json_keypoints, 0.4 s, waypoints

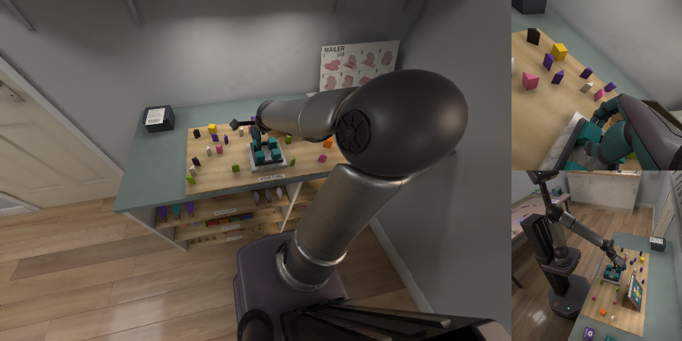R 520 29 900, -1 -1 -100, 100 0 -1, 27, tips 16 23 124, 23 66 126, 6 65 126, -10 43 56, -22 41 51. Base. Head -12 54. Camera 13 139 1417, 57 -12 -81, -20 -98 0
{"arm": {"points": [521.9, 29.9, 1020.1, 496.5, 28.5, 900.4, 543.8, 28.7, 899.7], "thumb": [15.6, 23.2, 124.3], "index": [23.2, 65.6, 125.6], "middle": [6.3, 65.4, 125.9], "ring": [-10.1, 43.1, 55.9], "little": [-21.8, 41.5, 51.1]}, "base": [0.0, 0.0, 0.000], "head": [-0.204, 0.949]}

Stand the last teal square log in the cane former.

{"arm": {"points": [521.8, 29.9, 1019.7, 492.5, 28.5, 900.1, 547.6, 28.6, 899.3], "thumb": [15.5, 18.2, 124.3], "index": [23.4, 69.9, 125.5], "middle": [6.3, 69.7, 125.9], "ring": [-10.2, 43.4, 55.6], "little": [-21.1, 40.7, 52.0]}, "base": [-0.1, 0.1, 0.000]}
